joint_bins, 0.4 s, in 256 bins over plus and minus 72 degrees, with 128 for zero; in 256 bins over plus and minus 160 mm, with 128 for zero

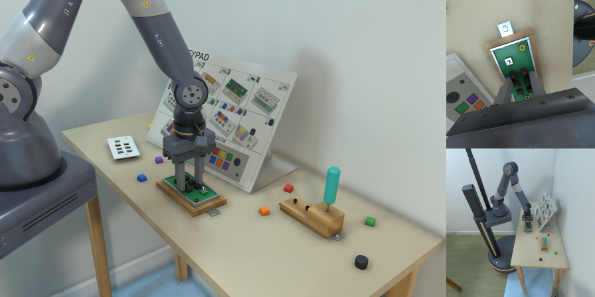R joints 46 42 112 4 26 66, 304 -239 836, 1 3 -100, -90 43 0, 37. Torso joints 533. Camera -389 -670 1308, 81 40 -43, 45 -89 1

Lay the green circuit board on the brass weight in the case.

127 126 128 128 130 129 121 128
